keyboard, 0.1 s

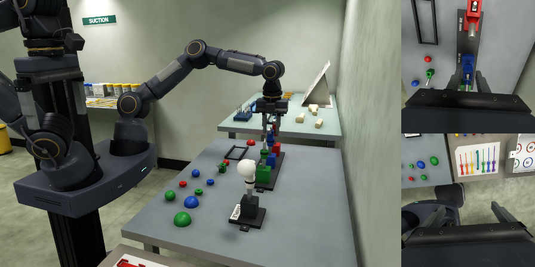R -301 135 567, 0 100 0, -39 0 -92, 110. L 253 333 1012, 0 100 1, 92 0 -39, 36. Base. Camera 1294, -1 31 95, 100 4 0

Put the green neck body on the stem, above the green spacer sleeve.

L> a6 r16
